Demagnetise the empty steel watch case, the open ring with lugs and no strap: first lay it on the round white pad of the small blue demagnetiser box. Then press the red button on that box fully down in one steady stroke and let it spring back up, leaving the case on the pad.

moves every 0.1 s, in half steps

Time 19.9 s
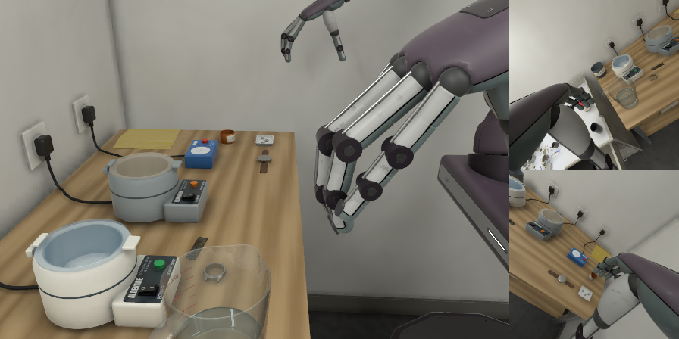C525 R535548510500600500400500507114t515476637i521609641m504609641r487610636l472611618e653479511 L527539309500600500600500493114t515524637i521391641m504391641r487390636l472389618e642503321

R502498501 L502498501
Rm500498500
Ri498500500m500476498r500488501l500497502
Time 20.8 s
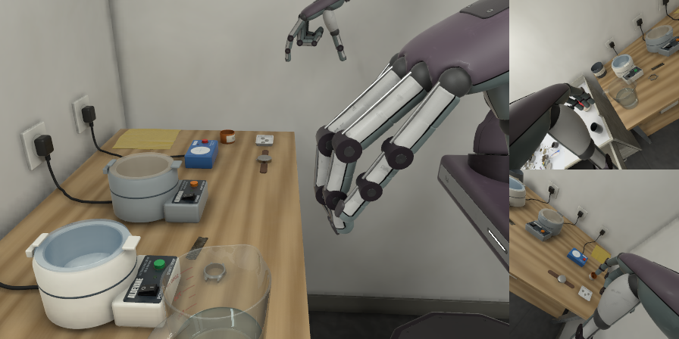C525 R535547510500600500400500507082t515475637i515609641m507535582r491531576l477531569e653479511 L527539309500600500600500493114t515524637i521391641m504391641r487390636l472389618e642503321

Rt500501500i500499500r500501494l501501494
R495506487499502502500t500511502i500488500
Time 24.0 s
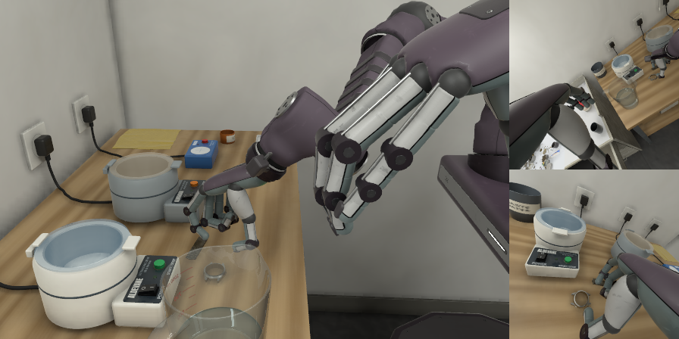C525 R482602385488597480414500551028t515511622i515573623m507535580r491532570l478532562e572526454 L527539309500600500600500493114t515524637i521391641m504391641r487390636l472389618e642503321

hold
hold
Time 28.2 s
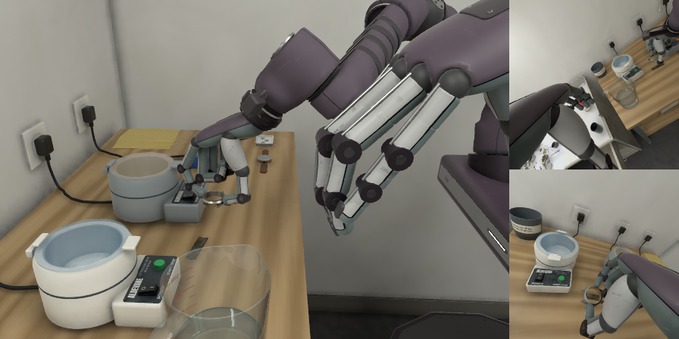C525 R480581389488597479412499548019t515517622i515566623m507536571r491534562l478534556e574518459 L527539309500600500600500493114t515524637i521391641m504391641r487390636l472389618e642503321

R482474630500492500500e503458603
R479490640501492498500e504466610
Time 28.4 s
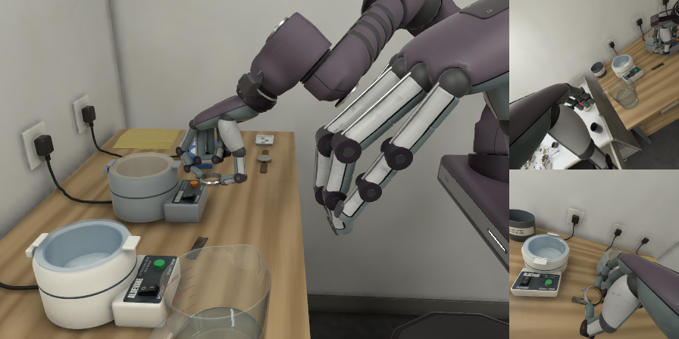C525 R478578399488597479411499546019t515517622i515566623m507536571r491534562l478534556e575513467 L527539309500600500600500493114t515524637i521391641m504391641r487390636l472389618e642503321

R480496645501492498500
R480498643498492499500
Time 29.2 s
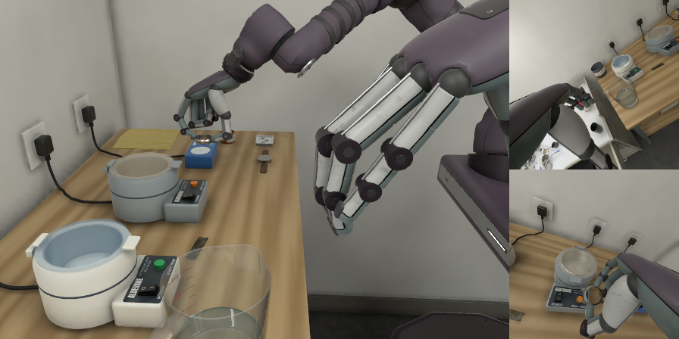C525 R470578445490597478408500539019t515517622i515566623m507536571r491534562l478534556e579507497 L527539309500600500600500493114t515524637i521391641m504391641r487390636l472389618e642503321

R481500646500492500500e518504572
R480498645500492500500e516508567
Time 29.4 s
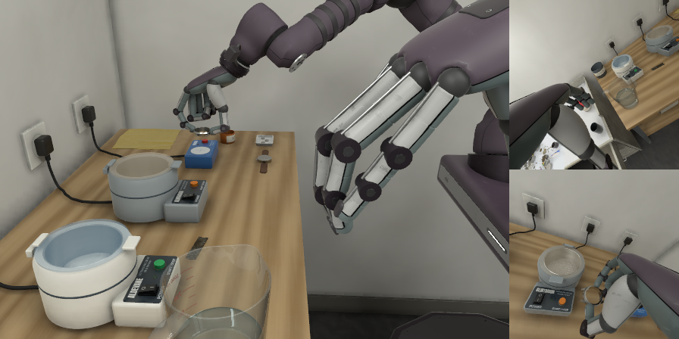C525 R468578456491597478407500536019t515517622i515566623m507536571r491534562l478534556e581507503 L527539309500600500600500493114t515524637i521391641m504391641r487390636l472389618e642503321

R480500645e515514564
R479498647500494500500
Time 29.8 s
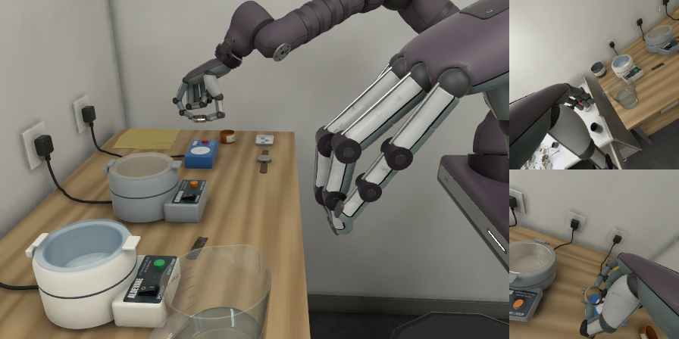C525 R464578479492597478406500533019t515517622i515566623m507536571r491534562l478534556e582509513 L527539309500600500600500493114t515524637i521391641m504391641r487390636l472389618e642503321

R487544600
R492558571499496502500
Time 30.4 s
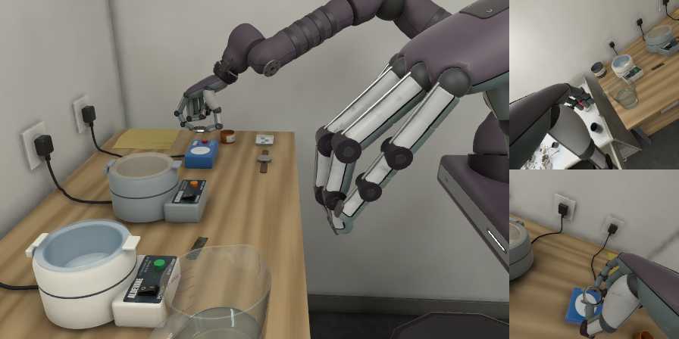C525 R462593494493597477405500530019t515517622i515566623m507536571r491534562l478534556e581515520 L527539309500600500600500493114t515524637i521391641m504391641r487390636l472389618e642503321

R502548510
R502528505
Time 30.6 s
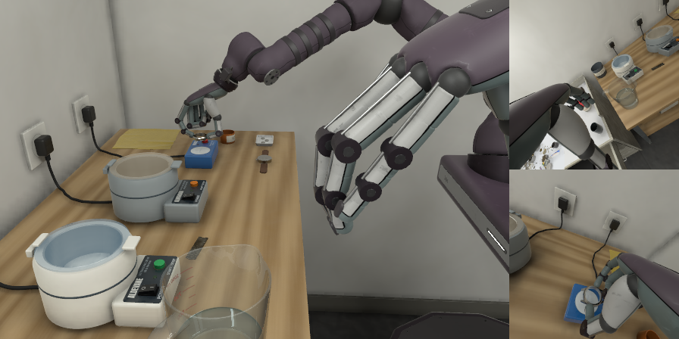C525 R462597495493597477404500529019t515517622i515566623m507536571r491534562l478534556e580518520 L527539309500600500600500493114t515524637i521391641m504391641r487390636l472389618e642503321

hold
hold
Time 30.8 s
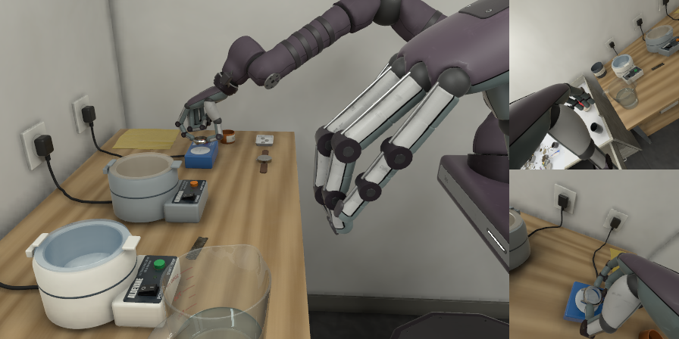C525 R462599495493597477404500529019t515517622i515566623m507536571r491534562l478534556e579518521 L527539309500600500600500493114t515524637i521391641m504391641r487390636l472389618e642503321

hold
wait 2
R502506501
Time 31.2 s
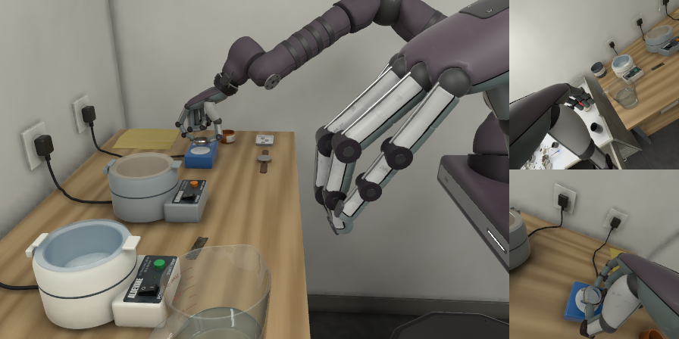C525 R462599495493597477404500529019t515517622i515566623m507536571r491534562l478534556e579518521 L527539309500600500600500493114t515524637i521391641m504391641r487390636l472389618e642503321

R500514500
R501522498
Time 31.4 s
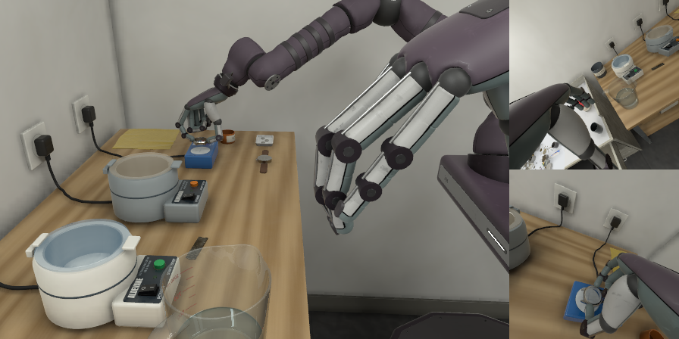C525 R462600495493597477404500529019t515517622i515566623m507536571r491534562l478534556e579518520 L527539309500600500600500493114t515524637i521391641m504391641r487390636l472389618e642503321

R501524498
R501524498
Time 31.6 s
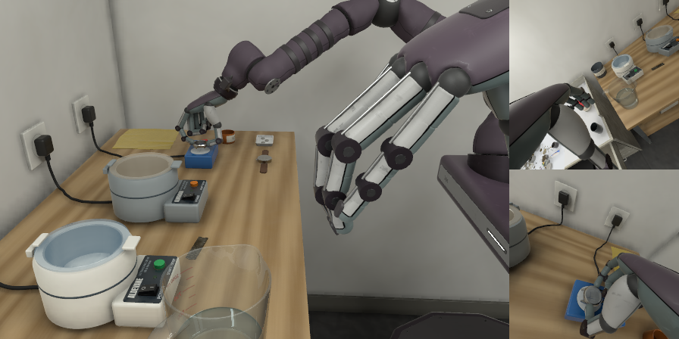C525 R462602495493597477404500529019t515517622i515566623m507536571r491534562l478534556e579519520 L527539309500600500600500493114t515524637i521391641m504391641r487390636l472389618e642503321

R500520500
hold
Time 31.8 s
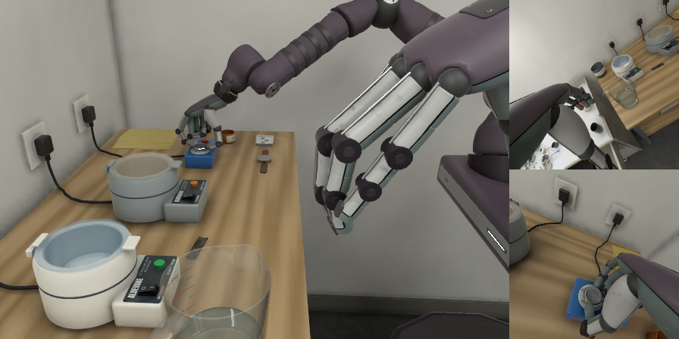C525 R462604495493597477404500529019t515517622i515566623m507536571r491534562l478534556e578520520 L527539309500600500600500493114t515524637i521391641m504391641r487390636l472389618e642503321

R502506501
hold
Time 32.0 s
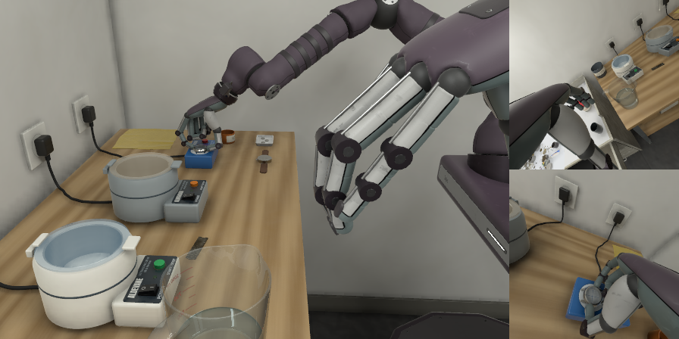C525 R461605495493597477404500529019t515517622i515566623m507536571r491534562l478534556e578520520 L527539309500600500600500493114t515524637i521391641m504391641r487390636l472389618e642503321

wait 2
Rt499500500i500499500
Rt500500501i500499500
Rt499498500i500502500
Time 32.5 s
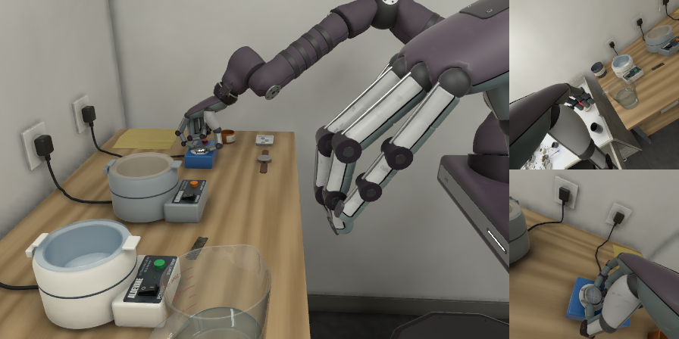C525 R461605495493597477404500529020t515517622i515566623m507536571r491534562l478534556e578520520 L527539309500600500600500493114t515524637i521391641m504391641r487390636l472389618e642503321

Rt500496500i500504500
Rt501493500i500507499m500500502r500499502l500499502
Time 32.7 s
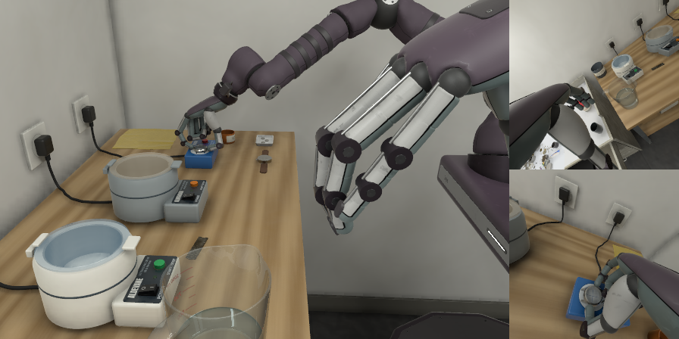C525 R461605495493597477404500529023t515515621i515569623m507536571r491534563l478533556e578520520 L527539309500600500600500493114t515524637i521391641m504391641r487390636l472389618e642503321

Rt498493501m500499505r500499504l500499504
Rt499494500i500503500m500499506r500498505l500499505
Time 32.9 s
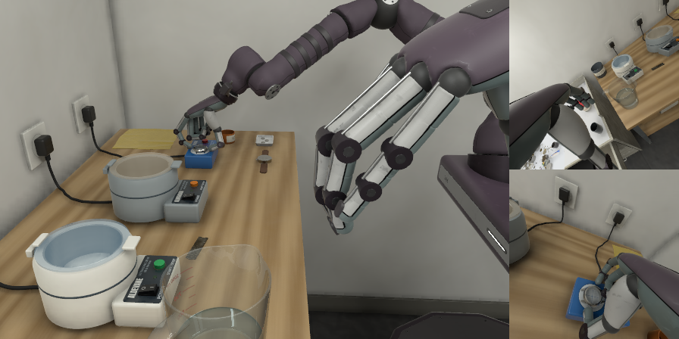C525 R461604495493597477404500529029t515510622i515573622m507535575r491533566l478532559e578520520 L527539309500600500600500493114t515524637i521391641m504391641r487390636l472389618e642503321

Rm500499505r500499505
R504494502m500500503l500499502
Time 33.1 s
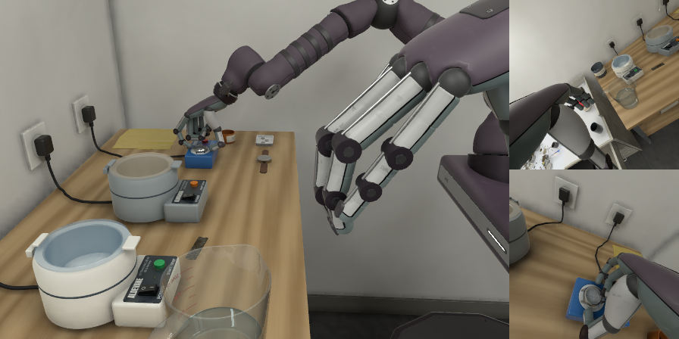C525 R461604495493597477404500529030t515509622i515573623m507535578r491532569l478532562e578520520 L527539309500600500600500493114t515524637i521391641m504391641r487390636l472389618e642503321

R502480501502500501500m500500502
R502462501503500499500t499499500r500500501
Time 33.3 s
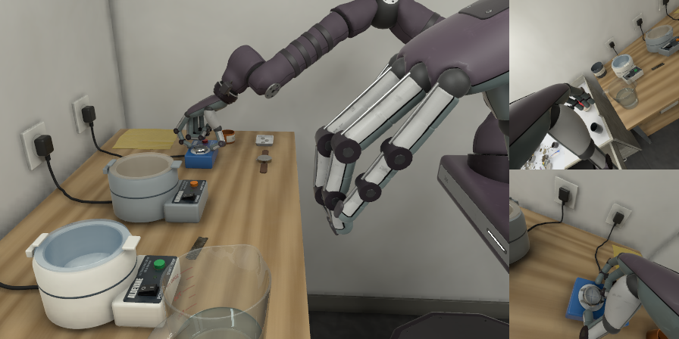C525 R462603495493597477404500529031t515508622i515573623m507535579r491532570l478531562e578520520 L527539309500600500600500493114t515524637i521391641m504391641r487390636l472389618e642503321

R501442498504500500500t500502499
R503432508507500499500
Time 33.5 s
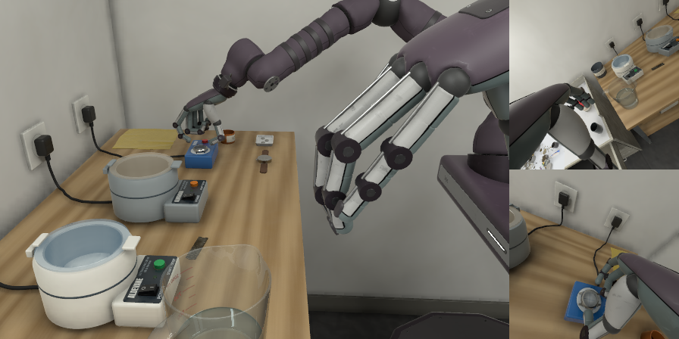C525 R461599495493597478404500529030t514509622i515573623m507535580r491532570l478531562e579518519 L527539309500600500600500493114t515524637i521391641m504391641r487390636l472389618e642503321

R505434522513500495500t501502500
R507448543520500494500
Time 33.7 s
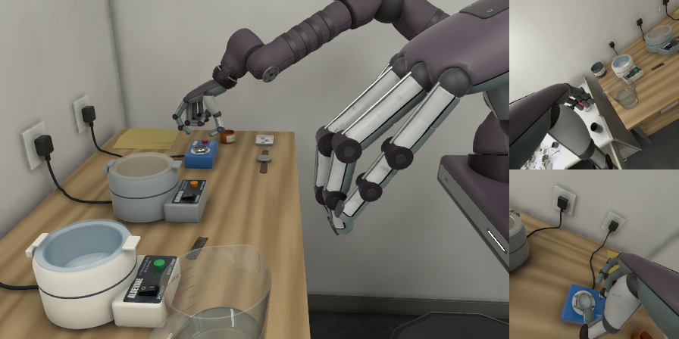C525 R462594497494598482404500529029t515511622i515573623m507535580r491532570l478531562e580516519 L527539309500600500600500493114t515524637i521391641m504391641r487390636l472389618e642503321

R507466561527500490500
R511484567528500491500
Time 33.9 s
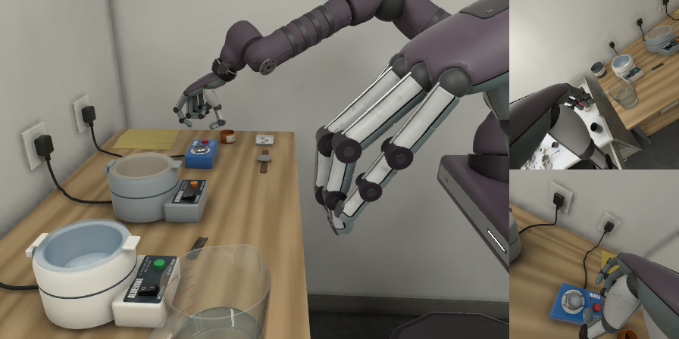C525 R462591502497599490404500529029t515511622i515573623m507535580r491532570l478531562e580515518 L527539309500600500600500493114t515524637i521391641m504391641r487390636l472389618e642503321

R509494561526500492500
R508498545519500493500e497506503
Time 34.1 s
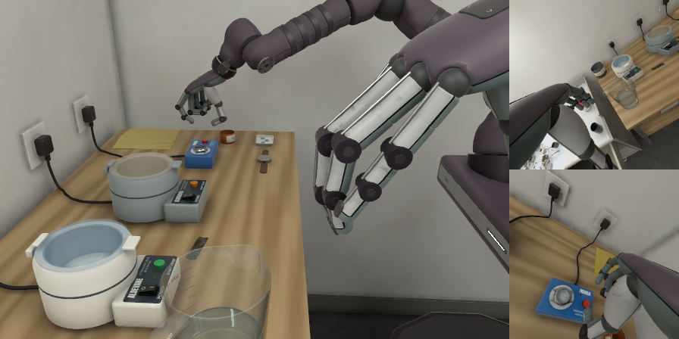C525 R463591507499600497404500529029t515511622i515573623m507535580r491532570l478531562e580515518 L527539309500600500600500493114t515524637i521391641m504391641r487390636l472389618e642503321

R505498527511500496500
hold
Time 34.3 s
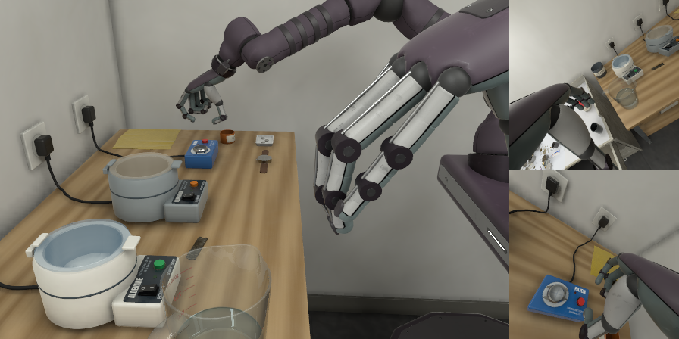C525 R463591509500600499404500529029t515511622i515573623m507535580r491532570l478531562e580516518 L527539309500600500600500493114t515524637i521391641m504391641r487390636l472389618e642503321

hold
hold
hold
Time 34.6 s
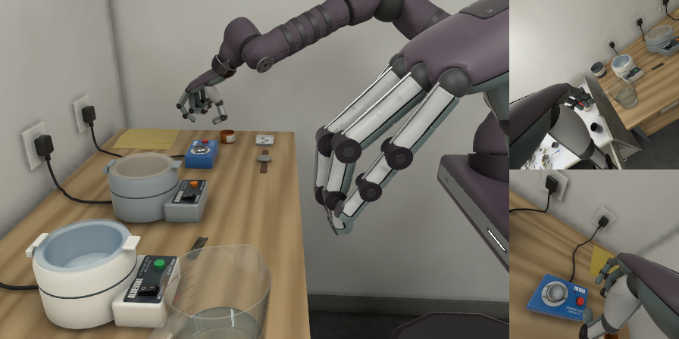C525 R463591509500600500404500529029t515511622i515573623m507535580r491532570l478531562e580516519 L527539309500600500600500493114t515524637i521391641m504391641r487390636l472389618e642503321

Rt517510503i499510505m500500507r500499502
Rt545530502i501540510m498512540r500498520l500499508
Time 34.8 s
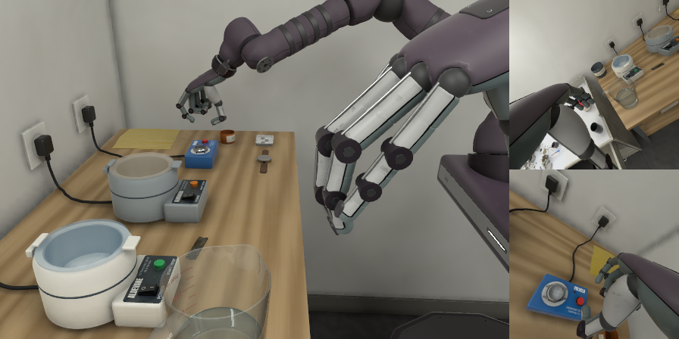C525 R463591509500600500404500529027t527516625i514581627m507534586r491531572l478531563e580516519 L527539309500600500600500493114t515524637i521391641m504391641r487390636l472389618e642503321

Rt559555489i504563502m496565564r496530560l495509537
Rt544571470i509563486m498620535r492595558l483554556
